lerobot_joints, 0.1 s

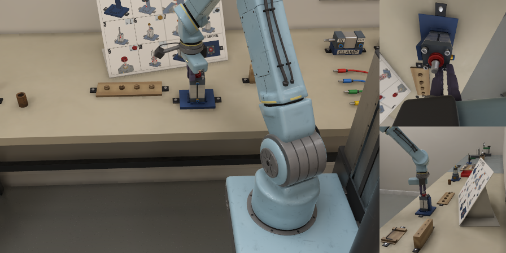R joints 69 31 4 108 -16 47 86, 258 -439 109, 0 1 -100, -32 95 1, 7. Torso joints 535. Camera 323 706 901, -4 -75 -66, -100 5 1
{"j1.pos": 68.9, "j2.pos": 31.4, "j3.pos": 4.2, "j4.pos": 108.4, "j5.pos": -15.7, "j6.pos": 47.4, "j7.pos": 86.3, "grip.pos": 10, "t1.pos": 534.7}

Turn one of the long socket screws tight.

{"j1.pos": 69.8, "j2.pos": 31.3, "j3.pos": 5.5, "j4.pos": 108.5, "j5.pos": -16.5, "j6.pos": 47.0, "j7.pos": 80.8, "grip.pos": 31, "t1.pos": 534.8}
